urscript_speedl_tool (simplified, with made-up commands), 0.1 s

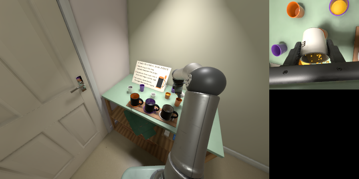R 390 513 581, 40 91 12, -39 29 -88, 53. Camera 669, 0 63 78, 100 0 0

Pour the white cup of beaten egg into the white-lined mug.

speedl(in_tool([0.005, -0.136, 0.099, -0.22, -0.71, 0.20]), a=5)
rq_move(156)
